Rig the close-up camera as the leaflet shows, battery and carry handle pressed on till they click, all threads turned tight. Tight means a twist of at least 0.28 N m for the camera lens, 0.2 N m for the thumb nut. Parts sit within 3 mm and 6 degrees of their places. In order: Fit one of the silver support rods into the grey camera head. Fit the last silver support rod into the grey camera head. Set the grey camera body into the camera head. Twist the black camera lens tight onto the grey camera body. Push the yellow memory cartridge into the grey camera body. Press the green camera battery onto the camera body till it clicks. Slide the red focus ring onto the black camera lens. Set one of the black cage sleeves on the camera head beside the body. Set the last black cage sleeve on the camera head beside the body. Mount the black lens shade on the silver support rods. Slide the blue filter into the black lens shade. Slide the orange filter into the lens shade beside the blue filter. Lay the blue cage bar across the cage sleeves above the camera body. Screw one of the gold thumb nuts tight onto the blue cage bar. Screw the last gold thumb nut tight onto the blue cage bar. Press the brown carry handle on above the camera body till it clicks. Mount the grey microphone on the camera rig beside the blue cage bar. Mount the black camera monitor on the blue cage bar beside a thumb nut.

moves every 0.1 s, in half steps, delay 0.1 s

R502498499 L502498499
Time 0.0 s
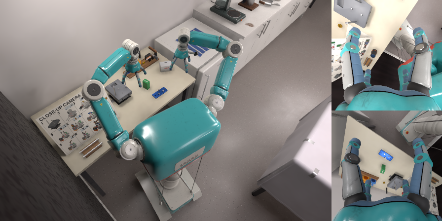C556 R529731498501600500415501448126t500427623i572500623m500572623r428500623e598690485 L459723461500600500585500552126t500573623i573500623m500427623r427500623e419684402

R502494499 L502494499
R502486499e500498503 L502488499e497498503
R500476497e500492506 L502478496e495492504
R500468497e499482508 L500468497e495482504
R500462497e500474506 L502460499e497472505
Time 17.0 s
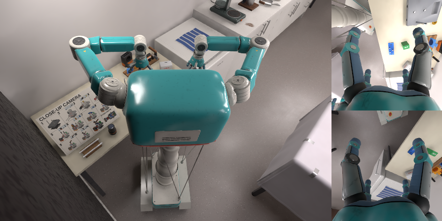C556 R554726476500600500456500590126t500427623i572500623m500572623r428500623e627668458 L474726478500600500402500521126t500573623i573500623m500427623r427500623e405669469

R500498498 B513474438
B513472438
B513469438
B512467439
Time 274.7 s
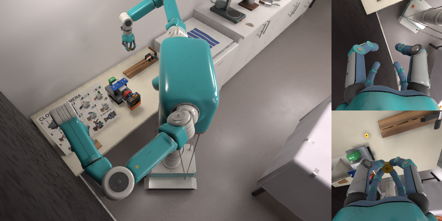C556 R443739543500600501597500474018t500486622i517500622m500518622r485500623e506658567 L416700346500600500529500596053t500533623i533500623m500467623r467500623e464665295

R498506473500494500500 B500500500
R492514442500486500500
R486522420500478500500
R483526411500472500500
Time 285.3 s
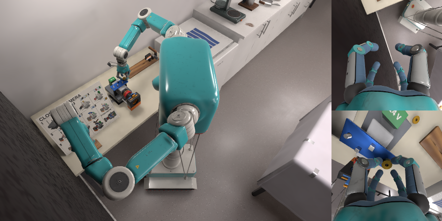C556 R435766500497600503577501564030t500478623i522500623m500522623r479500623e475688556 L416700346500600500529500596053t500533623i533500623m500467623r467500623e464665295

R501508501
hold
hold
hold
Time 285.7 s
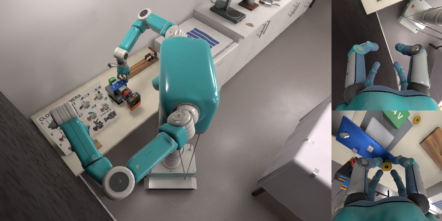C556 R435768500497600503576500564030t500478623i522500623m500522623r479500623e475689555 L416700346500600500529500596053t500533623i533500623m500467623r467500623e464665295

Rt500505500i494500500m500495500r504500500
hold
Rt500505500i494500500m500495500r504500500
Rt500499500i494500500m500495500r505500500
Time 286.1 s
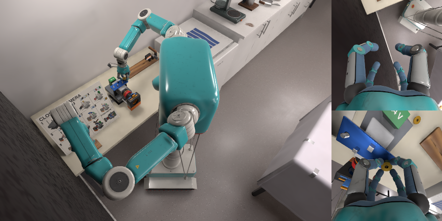C556 R435767500497600503577501564023t500482623i518500624m500518623r481500623e475689555 L416700346500600500529500596053t500533623i533500623m500467623r467500623e464665295

R503498500t500499500i499500499m500497500r505500500
Rt500505498i494500497m500495498r504500498
Rt500511496i486500493m500488494r511500494
Rt500512495i483500492m500485492r514500493
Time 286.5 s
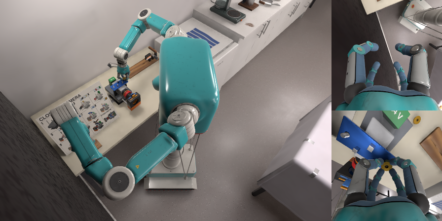C556 R435767500497600503577501564021t500482623i517500624m500516624r483500623e475689555 L416700346500600500529500596053t500533623i533500623m500467623r467500623e464665295

Rt500510495r513500493
hold
R503498500499526501500
R503498500497570503500
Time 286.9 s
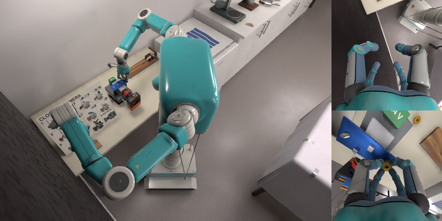C556 R435768500497600503578501563019t500483623i516500623m500516623r484500623e475689555 L416700346500600500529500596053t500533623i533500623m500467623r467500623e464665295

R503498500496602502500
R503498500496614502500
R503498500497616503500
R503498500497614503500
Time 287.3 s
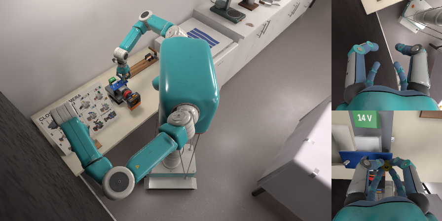C556 R435768500497600503600503494019t500483623i516500623m500516623r484500623e476692556 L416700346500600500529500596053t500533623i533500623m500467623r467500623e464665295

R503498500496616504500m500487493
R503498500496616504500t500511495i484501492m500486493r514501493
R503498500496616502500t500510495i485501492m500487493r513501493
R501498501496614502500
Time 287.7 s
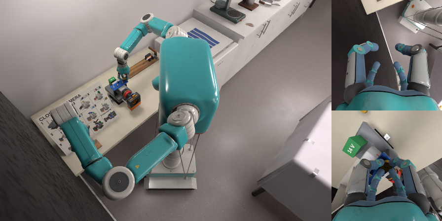C556 R435768500497600503553504415019t500483623i516500623m500516623r483500623e479698555 L416700346500600500529500596053t500533623i533500623m500467623r467500623e464665295

R501498501497614503500t500511494i484501491m499485492r515501492
R503498500496616504500t500510496i486501493m499487494r513501494e510518498
R503498500496616504500i486501493m499486493r513501494
R503498500494616503500i486501493m499486493r513501494
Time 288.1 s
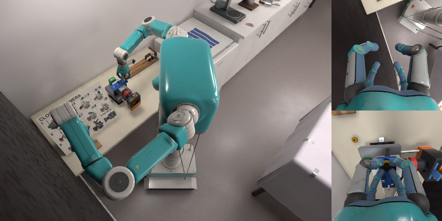C556 R435768500496600503482502402019t500484623i516500623m500516623r483500623e480701555 L416700346500600500529500596053t500533623i533500623m500467623r467500623e464665295

R503498500496616502500t500510495i485501493m499485493r514501493
R503498500497616503500t500512494i483501491m499483491r516501492
R503498500497614503500t500510495i485501493m499485493r514501493
R503498500496616504500t500511494i483501491m499483491r516501492
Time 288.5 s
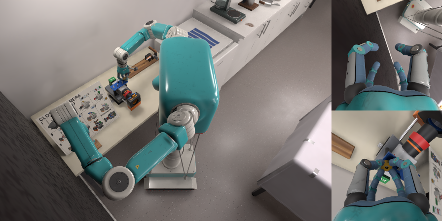C556 R435768500497600503415499448019t500484623i516500623m500516623r484500623e483706554 L416700346500600500529500596053t500533623i533500623m500467623r467500623e464665295

R503498500494616503500t500513493i481501490m499481489r518501490
R503498500494616503500i480501489m499480489r518501490
R503498500497614503500i480502489m499480489r518502490
R503498500497616503500i480502489m499480489r518502490
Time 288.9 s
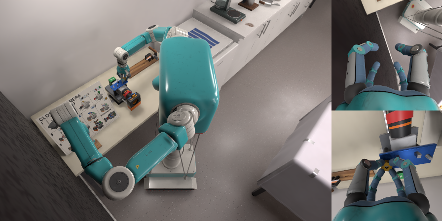C556 R435768500497600503408496539018t500484623i516500623m500516623r484500622e487715551 L416700346500600500529500596053t500533623i533500623m500467623r467500623e464665295

R503498500497616503500i480502489m498480489r518502491
R503498500496616504500i480502489m498480489r517502491
R503500500496616504500i480502489m498481489r517502491
R503500500496614502500i480502489m498481489r517502491e511524486
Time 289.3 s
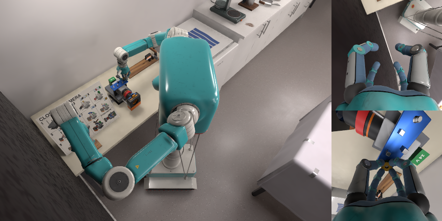C556 R435768500496600503460496591018t500484623i516500623m500516623r484500622e489721548 L416700346500600500529500596053t500533623i533500623m500467623r467500623e464665295

R503500500496590502500i480502489m498481489r517502491
R503500500499546501500i480502489m498481489r517502491e503502497
Rt500513493i480502489m498481489r517502491
Ri480503489m498481489r517503491
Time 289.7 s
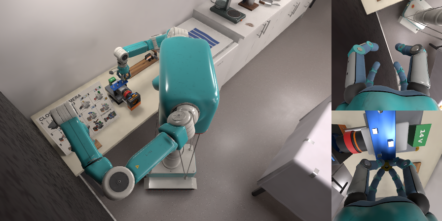C556 R435768500496600503511498599018t500484623i516500623m500516623r484500622e491725545 L416700346500600500529500596053t500533623i533500623m500467623r467500623e464665295

Ri480503489m498481490r517503491
Rt500507497i489501495m499490495r509501496
Rt500501500i499500500m500499500r501500500
Rt500499500i501500500m500501500r499500500
Rt500497500i502500500m500502500r497500500
Rt500497499i503500499m500503499r496500499
hold
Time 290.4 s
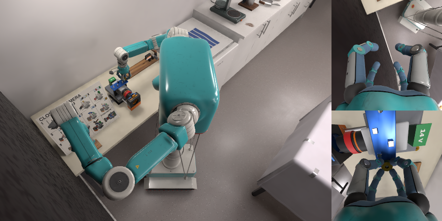C556 R435768500496600503510498599024t500481623i519500624m500518623r482500623e491725545 L416700346500600500529500596053t500533623i533500623m500467623r467500623e464665295

Rr499500500
Rt500499500i502500500m500502500r499500500
R500490500r499500501
R500482500t500499501
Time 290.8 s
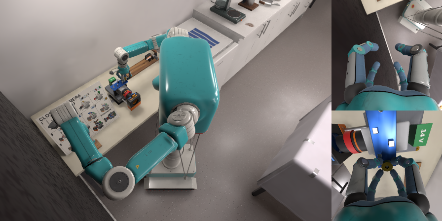C556 R435768500496600503510498599028t500479623i521500623m500521623r480500622e491725545 L416700346500600500529500596053t500533623i533500623m500467623r467500623e464665295

R501482501501474499500
R500488500501430499500
R501494499503398497500
R503498500504386498500
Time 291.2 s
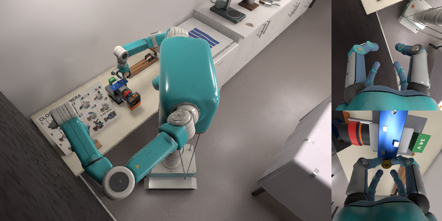C556 R435765500497600503477497597029t500479623i522500623m500521623r479500623e490722547 L416700346500600500529500596053t500533623i533500623m500467623r467500623e464665295

R503498500504386498500
R500496500503386497500
R500496500504384496500
R501498501504384496500
